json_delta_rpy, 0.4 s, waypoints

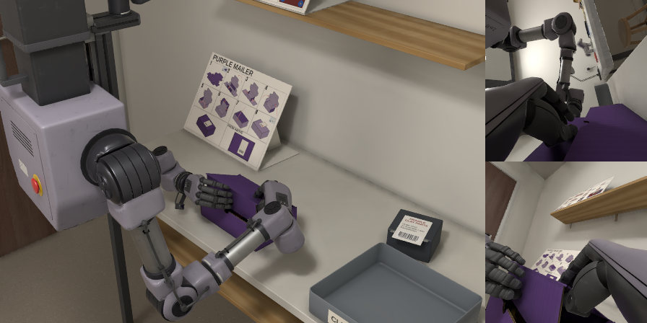R 498 -22 892, 13 83 -54, 53 40 75, 5, tips 13 27 124, 20 47 125, 5 49 125, -11 48 120, -28 48 109. L 433 33 866, 66 -73 -16, 64 66 -39, 7, tips 18 -34 125, 21 -56 125, 5 -56 126, -12 -56 122, -30 -57 109. Base. Camera -406 -1243 1872, 50 71 -50, 81 -58 -2

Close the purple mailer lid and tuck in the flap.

{"right": {"position": {"x": -7.1, "y": -1.5, "z": -15.3}, "rotation": {"roll": -2.1, "pitch": -4.4, "yaw": 0.5}, "grip": 0.00, "thumb": {"thumb_x": 5.1, "thumb_y": 23.9, "thumb_z": -7.9}, "index": {"index_x": -1.1, "index_y": -10.1, "index_z": -4.4}, "middle": {"middle_x": 0.0, "middle_y": -15.2, "middle_z": -8.9}, "ring": {"ring_x": 0.0, "ring_y": -1.0, "ring_z": -0.4}, "little": {"little_x": -1.0, "little_y": 0.0, "little_z": 0.1}}, "left": {"position": {"x": -0.8, "y": 1.2, "z": -7.4}, "rotation": {"roll": 0.2, "pitch": -1.9, "yaw": 0.4}, "grip": 0.13, "thumb": {"thumb_x": -4.8, "thumb_y": 5.9, "thumb_z": 1.4}, "index": {"index_x": 0.1, "index_y": 0.2, "index_z": -0.1}, "middle": {"middle_x": 0.0, "middle_y": 0.2, "middle_z": -0.1}, "ring": {"ring_x": 0.5, "ring_y": 0.0, "ring_z": 0.0}, "little": {"little_x": -0.2, "little_y": 0.0, "little_z": 0.0}}, "base": {"forward": -0.1, "left": 0.0, "turn_left": 0.0}}
